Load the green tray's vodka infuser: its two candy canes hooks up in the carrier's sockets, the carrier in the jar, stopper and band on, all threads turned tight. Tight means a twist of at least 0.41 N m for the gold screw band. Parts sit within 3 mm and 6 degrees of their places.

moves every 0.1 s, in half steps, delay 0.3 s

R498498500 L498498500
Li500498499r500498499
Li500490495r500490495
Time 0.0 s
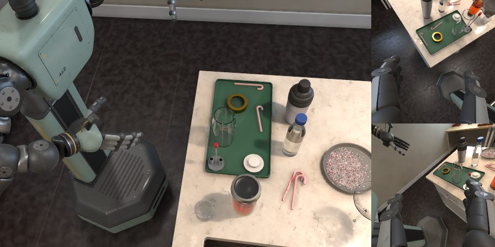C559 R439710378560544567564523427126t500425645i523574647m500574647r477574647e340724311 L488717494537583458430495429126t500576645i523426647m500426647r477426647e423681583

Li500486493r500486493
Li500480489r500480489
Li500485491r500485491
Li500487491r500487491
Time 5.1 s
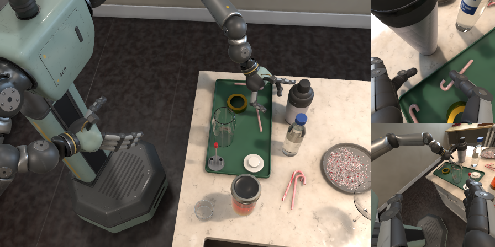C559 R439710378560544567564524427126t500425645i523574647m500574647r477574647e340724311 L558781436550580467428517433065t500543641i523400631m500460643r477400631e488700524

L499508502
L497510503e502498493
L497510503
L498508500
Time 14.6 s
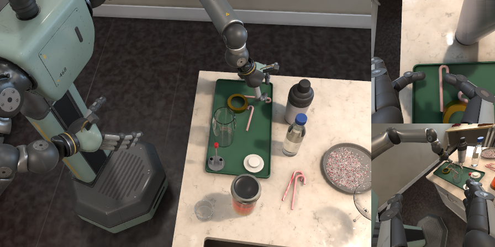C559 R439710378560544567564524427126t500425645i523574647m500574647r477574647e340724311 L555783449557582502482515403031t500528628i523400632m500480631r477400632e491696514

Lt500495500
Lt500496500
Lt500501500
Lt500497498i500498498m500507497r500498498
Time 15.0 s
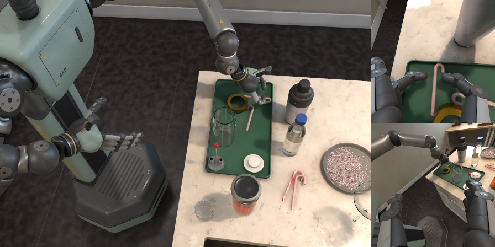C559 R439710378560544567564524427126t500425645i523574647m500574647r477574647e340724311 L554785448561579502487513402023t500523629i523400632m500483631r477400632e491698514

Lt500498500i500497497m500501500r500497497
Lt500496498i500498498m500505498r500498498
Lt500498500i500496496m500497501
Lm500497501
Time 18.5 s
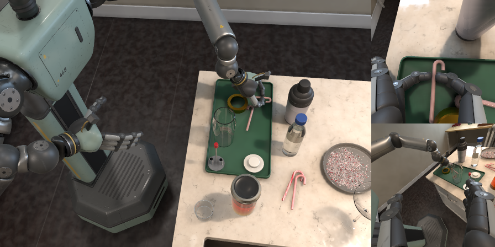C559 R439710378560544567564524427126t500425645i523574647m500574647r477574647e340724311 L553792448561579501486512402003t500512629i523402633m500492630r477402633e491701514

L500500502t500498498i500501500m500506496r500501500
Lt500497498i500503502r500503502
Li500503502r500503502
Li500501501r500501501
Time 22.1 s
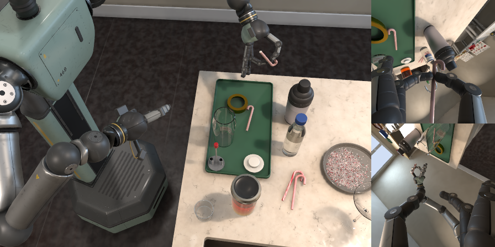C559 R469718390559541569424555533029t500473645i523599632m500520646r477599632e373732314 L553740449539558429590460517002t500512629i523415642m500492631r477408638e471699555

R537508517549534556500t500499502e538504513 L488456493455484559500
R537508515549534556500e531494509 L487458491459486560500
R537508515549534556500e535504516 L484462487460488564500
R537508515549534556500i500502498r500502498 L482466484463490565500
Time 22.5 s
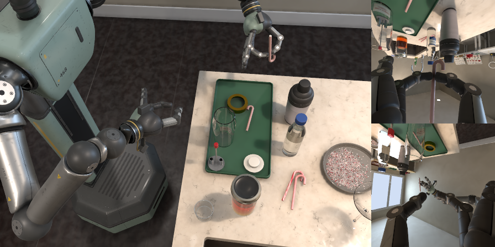C559 R478720394560540569423504564023t500477644i523601630m500519646r477601630e382736318 L551731447529546416593509536002t500512629i523415642m500492631r477408638e470701556

R539510515551534555500 L481470480465492565500
R537508515551532555500 L478474479467496566500
R537508515550532558500 L473478474468500568500
R537506515549532554500 L472484472471502567500
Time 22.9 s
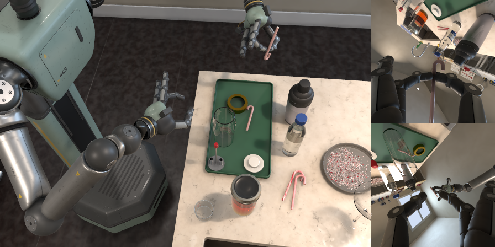C559 R487722397560539569451450571025t500478645i523601631m500520647r477601631e390738322 L548723444517532407572560534002t500512629i523415642m500492631r477408638e470704555

R537508515549532556500 L470488472474504570500
R534510514550532558500 L467494469475506572500
R534508514549532556500 L467498467477508572500e510540475
R535506516551532555500 L467502467481512571500e510536473
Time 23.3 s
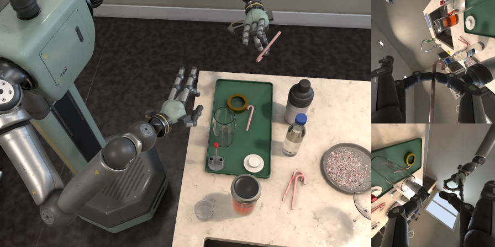C559 R495724401560539570496414551025t500478645i523601631m500520647r477601631e398740328 L542719438504516401531594516002t500512629i523415642m500492631r477408638e471710552

R534506514549532556500 L469502469483516570500e510540467
R534508514549530556500e527504526 L469504469485518570500e511550460
R534508514550532558500e523496517 L467506469487522569500
R532508513549532556500e524498521 L470506470488524569500
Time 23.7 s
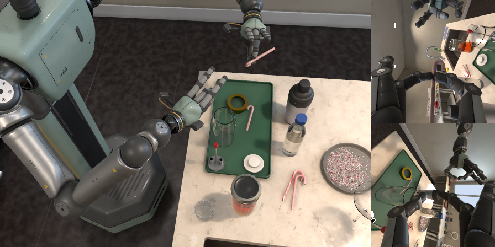C559 R504726404560538570543410512025t500478645i523601631m500520647r477601631e405743335 L536719431492499400478597501002t500512629i523415642m500492631r477408638e473719547

R530506513551532555500 L472510472491526570500
R531508517552530557500 L475516475494530567500
R532510519549530556500 L481520480496534567500
R528510522546528552500 L491524488498536566500
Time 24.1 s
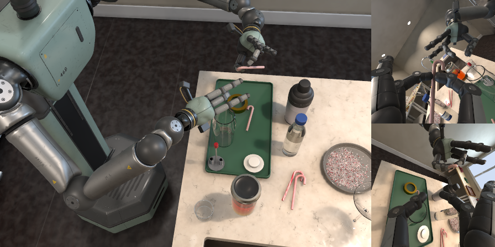C559 R512728408560537571574440468025t500478645i523601631m500520647r477601631e410743340 L530721425479482404431572502002t500512629i523415642m500492631r477408638e474730538

R524510523543526549500 L494528493500538564500
R517506516532518535500 L497524497501538560500
R509504510517512520500 L498518499503536553500
L497508497503528536500
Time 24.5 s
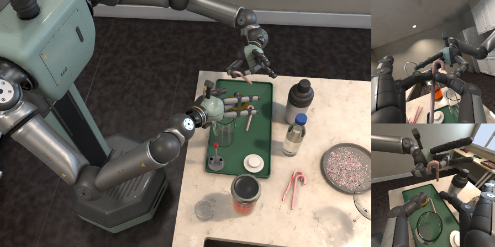C559 R519731412560536571579489439025t500478645i523601631m500520647r477601631e415745349 L527727422467466412407530523002t500512629i523415642m500492631r477408638e477735526

L495502497501518522500
R496496499500500500500 L496500499501508510500
hold
hold
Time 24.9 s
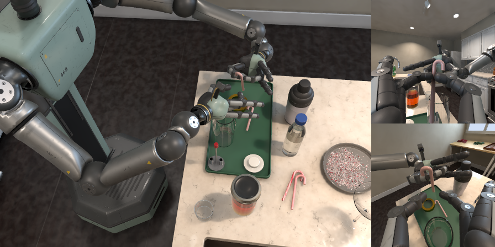C559 R521732414561536571576502435025t500478645i523601631m500520647r477601631e416746351 L528729422461457419410502543002t500512629i523415642m500492631r477408638e481732516

hold
hold
hold
R494496500 L493496498
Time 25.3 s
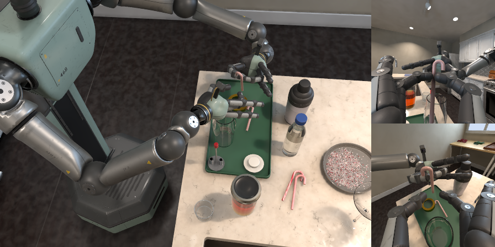C559 R521732414560536571576502435025t500478645i523601631m500520647r477601631e416746351 L528730422461456419410500544002t500512629i523415642m500492631r477408638e482732516

R493496498 L491496496
hold
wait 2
R499498504
R501498512501502498500
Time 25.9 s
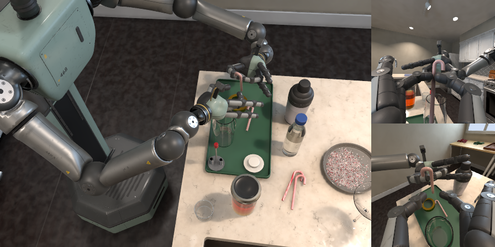C559 R520732414560536571576502435025t500478645i523601631m500520647r477601631e416746351 L527729422461456419410500543002t500512629i523415642m500492631r477408638e481732516

R507498519501504498500 Lt500497499m500506496
R510500524500504500500
R510502524500504500500
R511502520
R510504516
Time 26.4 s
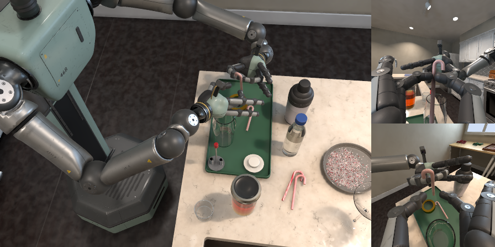C559 R522732417562535570575502433025t500478645i523601631m500520647r477601631e417746353 L527729422461456419410500543002t500512629i523415642m500493630r477408638e481732516

R509504512
R506504509
R501500506
hold
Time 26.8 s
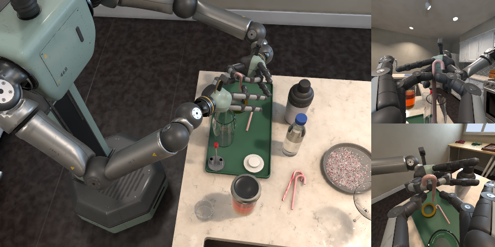C559 R525733421563535569574502432025t500478645i523601631m500520647r477601631e418747356 L527729422461456419410500543002t500512629i523415642m500493630r477408638e481732516

R498498499
hold
hold
Rt500501500i500502498m500498500r500502498
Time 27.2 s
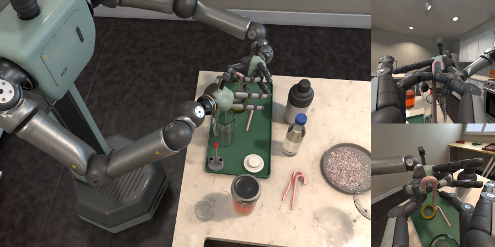C559 R526733422563535569574502432025t500478645i523601631m500520647r477601631e419746357 L527729422461456419410500544002t500512629i523415642m500493630r477408638e481732516

Rt500504500m500495500
Rm500495500
Rt500504500m500495500
Rt500504500m500495500
Rt500504500m500495500
Rt500504500m500495500
Rt500504500m500495500
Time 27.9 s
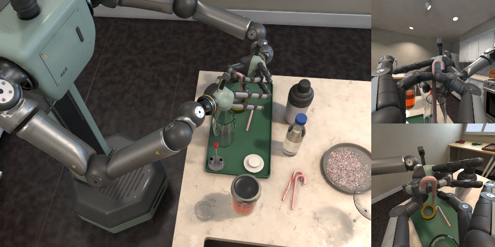C559 R526733422563535569574502432015t500482645i523600631m500515647r477600631e419746357 L527729422461456419410500543002t500512630i523415642m500493630r477408638e481732516

Rt500504500m500494500
Rt500504500m500499499
Rt500501499i500502498m500496498r500502498
Rt500504498i500501499m500491496r500501499
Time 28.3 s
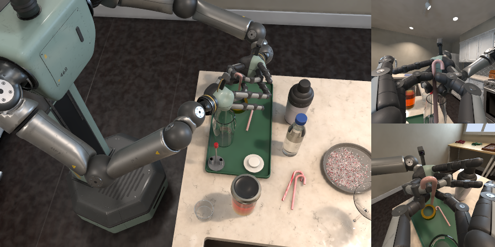C559 R526733422563535569574502432007t500486645i523600631m500510647r477600631e419746357 L527729422461456419410500543002t500512630i523415642m500493630r477408638e481732516

Rt500506497i500497502m500486494r500497502
Rt500508497i500494505m500486494r500494505
Ri500494505r500494505 Lt500496497m500504498
Ri500495503r500495503
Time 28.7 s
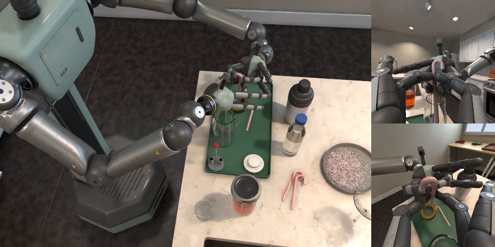C559 R526733422563535569574502432004t500487645i523600632m500509647r477600632e419746357 L527729422461456419410500543001t500512630i523415642m500493630r477408638e481732516

Ri500496503r500496503
Ri500497502r500497502
Ri500495503r500495503
Ri500498501r500498501 Lt500497498m500503499
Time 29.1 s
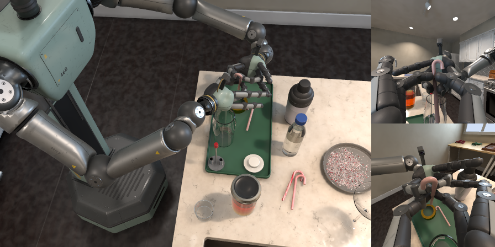C559 R526733422563535569574502432003t500487644i523591639m500508646r477591639e419746357 L527729422461456419410500543001t500512630i523415642m500493630r477408638e481732516

Ri500498501r500498501 Lt500499499m500501499
Ri500497502r500497502 Lt500501500m500499500
hold
R496496499 Lt500501500m500498500
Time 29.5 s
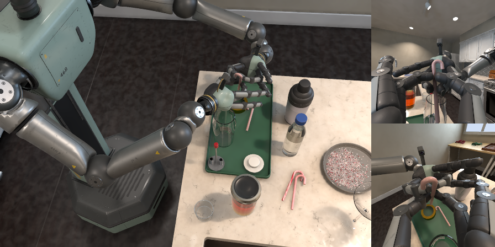C559 R526733422563535569574502432003t500488644i523587641m500508646r477587641e419746357 L527729422461456419410500543001t500513630i523415642m500493630r477408638e481732516

Ri500499500r500499500 Lt500502500
Lt500504500m500497500
Lt500508500i500494496m500492501r500496497
Ri500498501r500498501 Lt500506499i500489493r500493495
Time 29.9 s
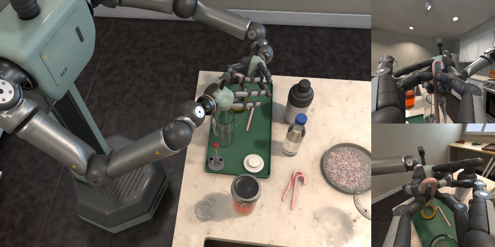C559 R526733422563535569574502432003t500488644i523584643m500508646r477584643e419746357 L527729422461456419410500543004t500514630i523415642m500492629r477408638e481732516

Ri500496502r500496502 Lt500502499i500488492
Li500490492m500497500r500495496
Li500494495
Lm500499500r500496497
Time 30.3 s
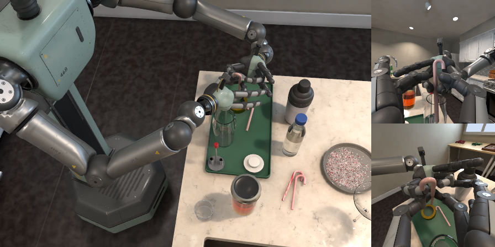C559 R526733422563535569574502432003t500488644i523582643m500508646r477582643e419746357 L527729422461456419410500543017t500520629i523406636m500485630r477404635e481732516

Ri500498501r500498501 L496496499i500497498r500496496
Li500496496
L496496499r500496496
R496496499 Li500496497r500496496
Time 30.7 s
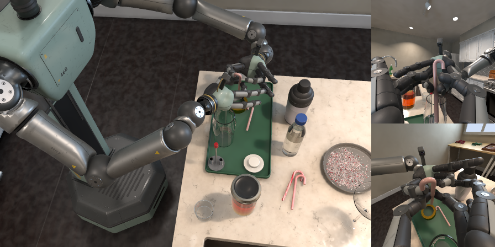C559 R526733422563535569574502432003t500488644i523580644m500508646r477580644e419746357 L527729422461456419410500543018t500519629i523402633m500483630r477401632e481732516

R495496495 L499500502r500496496
R493494489 L501504510
R486488479500504500500 L508512525502500500500
R480478468499510502500 L515522533506500499500
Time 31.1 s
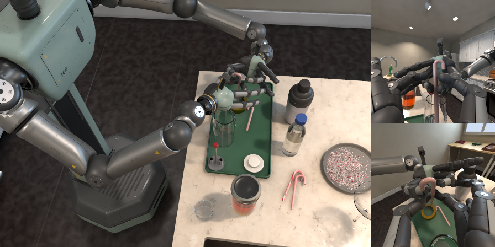C559 R526733422563535569574502432003t500488644i523579645m500508646r477579645e419746357 L527729422461456419410500543018t500519629i523398629m500483630r477401633e482732516

R479464458496524507500 L513532526520494491500r500496496
R481452447493538512500 L508546508536490481500
R478458436491542513500 L507554494546488476500
R476476421490540511500 L507558486548488476500
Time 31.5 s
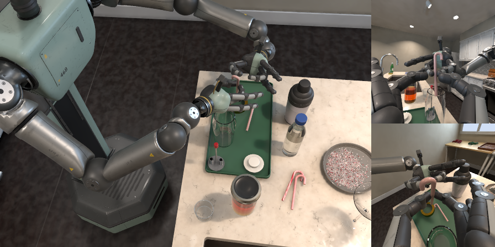C559 R523729415568538563567503426003t500488644i523579645m500508646r477579645e417746353 L531735428461463416409500542018t500519629i523397629m500483630r477402633e483728519

R476494411492536508500 L505560480547488476500r500496496
R477510409492534508500e487508491 L505562478546488476500
R480538420493528506500e473528499 L505562480546490476500
R482566438493524506500 L506562482548490476500
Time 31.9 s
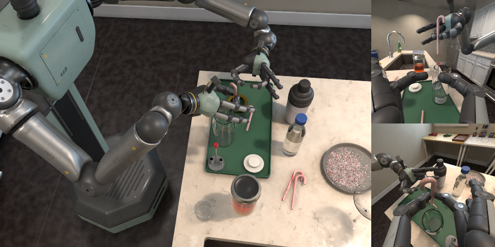C559 R519723398580547537541502409003t500488644i523579645m500508646r477579645e416742346 L533749426466501406406503534018t500519629i523397629m500483630r477402633e484720524

R485584456495520503500 L505560480547490476500r500496496
R489594472497516503500 L503560479547492476500r500494494
R489600482497512503500 L503558479549492475500e516470473
R488600486496510501500e428548502 L503556481548492476500r500496496e516468467
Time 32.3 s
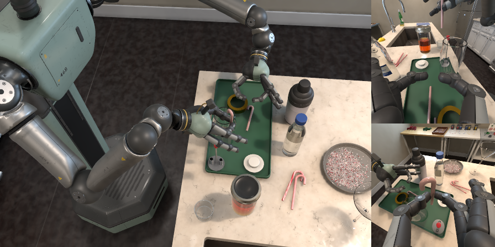C559 R516736384583552519523499403003t500488644i523579645m500508646r477579645e407750345 L535764422476538411405509530018t500519629i523397629m500483630r477402633e485715525

R485590489e431538497 L504554484544494479500r500496496
R482572492500504498500e441528496 L501552489539494482500
R485546498e462516497 L499538494526496487500r500496496
R490524501 L496520499513498493500
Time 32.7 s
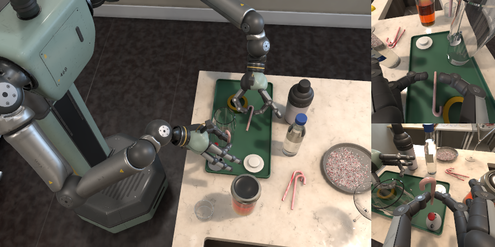C559 R514758380584554512516497401003t500488644i523579645m500508646r477579645e392761346 L537778418489570429406515530018t500519629i523397629m500483630r477402633e488709519

R495506503500500500500 L498508500
R497500503 L496502501502500500500
Lr500496496
hold
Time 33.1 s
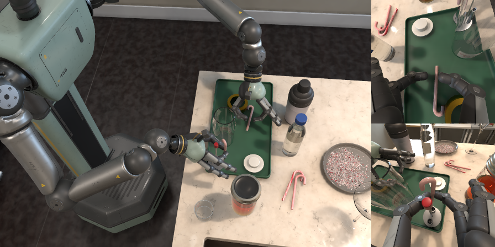C559 R512765380584553511515497401003t500488644i523579645m500508646r477579645e386763346 L537784417495578438406517530018t500519629i523397629m500483630r477402633e489709516

hold
R494498500498498499500
R490500501494496500500 Lr500496496
R487500499492496500500
R487500499494496500500
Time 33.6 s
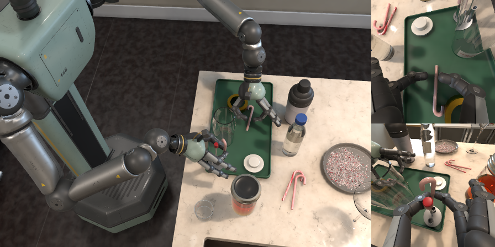C559 R512765380584553511515497401003t500488644i523579645m500508646r477579645e386763345 L537784418495579439406517530018t500519629i523397629m500483630r477402633e489709515

R487502499494496500500
R487502499494496501500t500508497m500488495 Lr500496496
R492504500
R496506499
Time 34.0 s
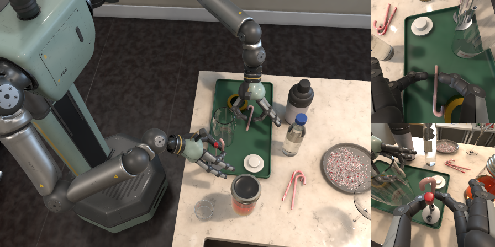C559 R509766380584554511518492402003t500488644i523579645m500508646r477579645e384763344 L537784418495579439406517530018t500519629i523397629m500483630r477402634e489709515

R498510500
R498508500
R498508500 Lr500496496
R498510500
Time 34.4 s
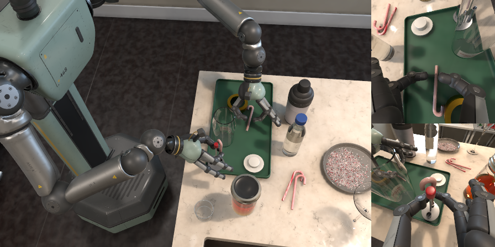C559 R508767380583555511520490403003t500488644i523579645m500508647r477579645e383763344 L537784418495579439406517530018t500519629i523397629m500483630r477403634e489709515

R498512500
R496498499
R496496499 Lr500496497
hold
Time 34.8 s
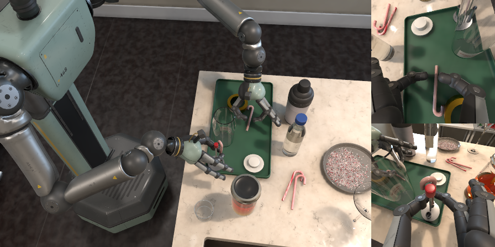C559 R509769380583554511520490403003t500488644i523579645m500508647r477579645e382763344 L537784418495579439406517530018t500519629i523397629m500483630r477403634e489709515

hold
Lr500496496
hold
R498498500 Lr500496497
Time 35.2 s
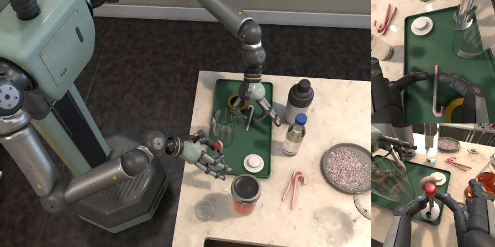C559 R509768380583555511520490403003t500488644i523579645m500509647r477579645e383763344 L537784417495579439406517530018t500519629i523397629m500483630r477401633e489709515

R498494500 Lr500498498
R500490500 Lr500497497
R506486499
R510486499500498498500
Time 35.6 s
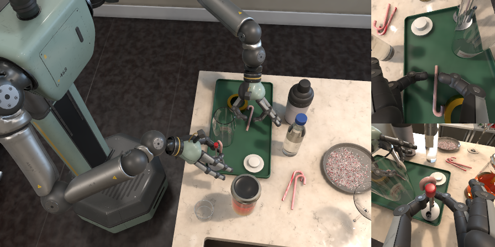C559 R508768380583555511520490403003t500488644i523579645m500509647r477579645e383763344 L537784418495579439406517530018t500519629i523397629m500483630r477399631e489709515

R516488498
R516492498
R512494499
R506496499
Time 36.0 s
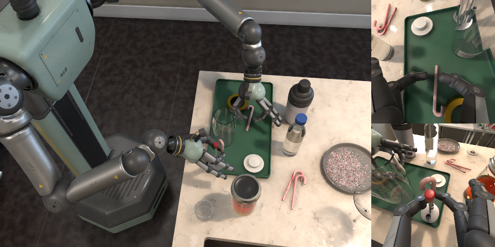C559 R510766380583554512521490403003t500488644i523579645m500509647r477579645e386763344 L537784418495579439406517530018t500519629i523397629m500483630r477398629e489709515

R502498500
hold
hold
hold
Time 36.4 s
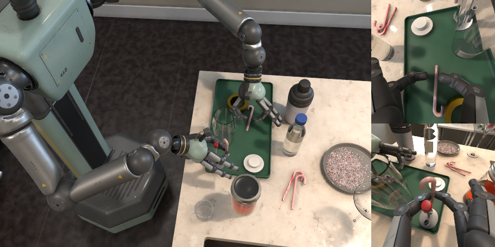C559 R513765379583554512521489403003t500488644i523579645m500509647r477579645e388762345 L537784418495579439406517530018t500519629i523397629m500483630r477398629e489709515

R494498500
R490498501
R486500501500502498500
R485500500
R486500501
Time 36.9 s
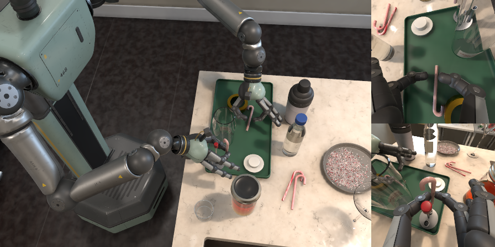C559 R513765380583554512521489403003t500488644i523579645m500509647r477579645e387762345 L537784418495579439406517530018t500519629i523397629m500483630r477398629e489709515

R488500501
R488500501
R488500501
R490502501
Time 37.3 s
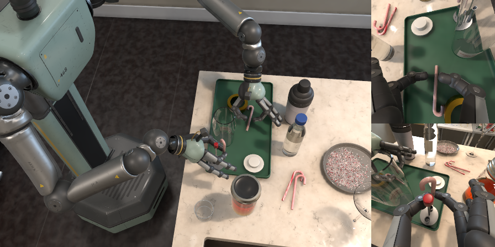C559 R510766380584553511520489403003t500488644i523579645m500509647r477579645e384763344 L537784418495579439406517530018t500519629i523397629m500483630r477397629e489709515

R494506500
R496508499
R498510500
R498510500
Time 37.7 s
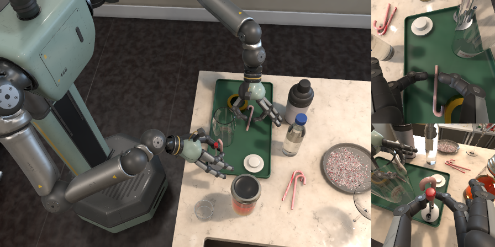C559 R509767380584553511520489403003t500488644i523579645m500509647r477579645e383764344 L537784418495579439406517530018t500519629i523397629m500483630r477398629e489709515

R498508500
R496508501
R496510501
R498510499e497498495
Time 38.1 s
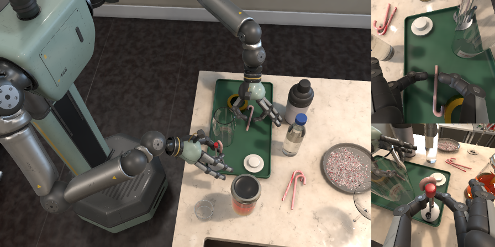C559 R509769380584553511520489403003t500488644i523579645m500509647r477579645e381764344 L537784418495579439406517530018t500519629i523397629m500483630r477398629e489709515

R498508499
R498508500
R498510500
R498508500
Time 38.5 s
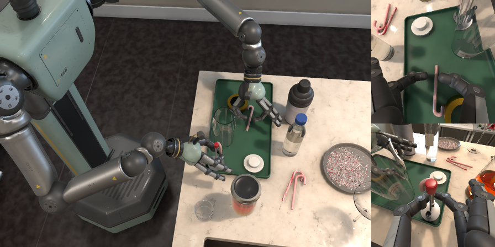C559 R509771380584553511520489403003t500488644i523579645m500509647r477579645e380764344 L537784418495579439406517530018t500519629i523397629m500483630r477397629e489709515

R496508501
R496510501
R498510499
R498504499500502498500
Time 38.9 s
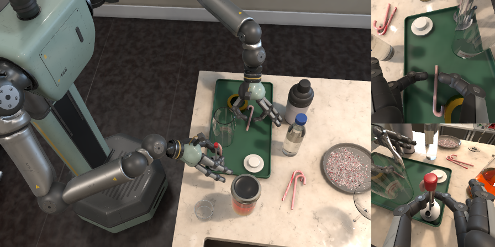C559 R509773380584553511520489403003t500488644i523579645m500509647r477579645e380765344 L537784418495579439406517530018t500519629i523397629m500483630r477398629e489709515

hold
R498498500500500500500
hold
hold
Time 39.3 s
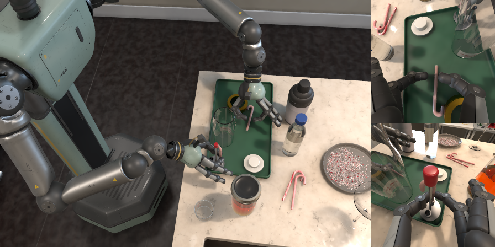C559 R508776380584553510519489402003t500488644i523579645m500509647r477579645e378765344 L537784418495579439406517530018t500519629i523397629m500483630r477398629e489709515

hold
hold
hold
R498498500
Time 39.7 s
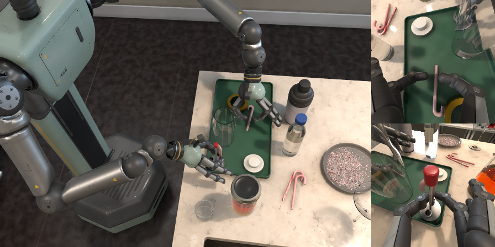C559 R509775380584553511519489402003t500488644i523579645m500509647r477579645e378765344 L537784418495579439406517530018t500519629i523397629m500483630r477398629e489709515

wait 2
Rt500504498m500492497
Rt500501500m500499500
Rt500499500m500501500
hold
Rt500499499m500500499
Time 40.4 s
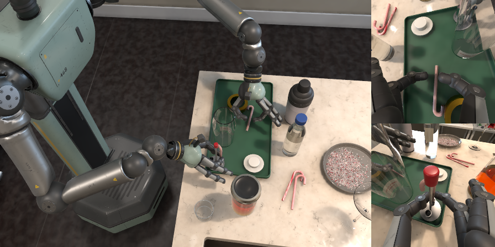C559 R509775380584553511519489402003t500488644i523579645m500509647r477579645e378765344 L537784418495579439406517530018t500519629i523397629m500483630r477398629e489709515

Rt500499500m500501500
Rt500495500m500504500
Rt500491500i500511494m500509499r500511494
Rt500491500i500517490m500509499r500517490
